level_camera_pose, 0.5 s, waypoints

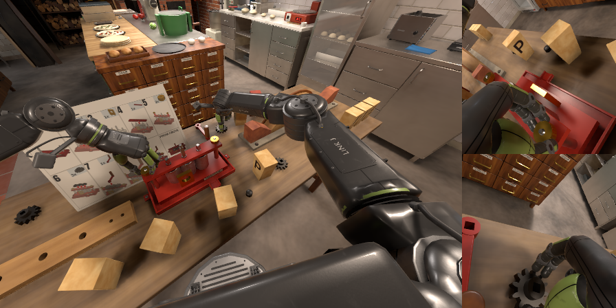R -48 490 611, 1 100 0, -8 0 100, 44, tips 15 18 124, 23 76 125, 6 76 125, -10 40 66, -21 39 60. L -258 381 269, 1 100 2, -99 1 -15, 19, tips 21 -29 124, 25 -65 125, 5 -63 125, -10 -43 56, -22 -42 51. Base. Camera 1316, 0 76 65, 100 0 0
R488623403501600500492500600044t500500500i500500500m500500500r500500500l500500500 L436595317501600502401501485019t500500500i500500500m500500500r500500500l500500500 B500500500

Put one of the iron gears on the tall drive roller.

Rm501501501 L436596317501600501402501522004t494458479i495524490m500518491
